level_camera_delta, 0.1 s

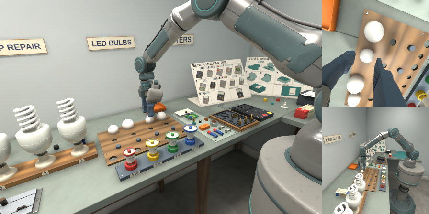R -70 327 732, 3 100 -5, 49 -6 -87, 51. Base. Camera 385, -2 37 93, 100 6 0

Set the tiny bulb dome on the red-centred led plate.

R499502502501500500500
